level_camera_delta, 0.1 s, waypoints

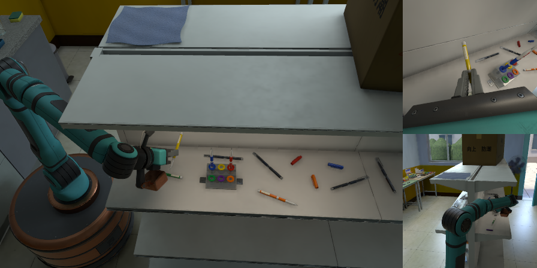R -128 815 650, 57 59 58, 82 -37 -43, 8. Base. Camera 923, -3 74 67, 100 4 0

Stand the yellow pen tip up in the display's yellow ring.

R542464485488462447498 B500500500
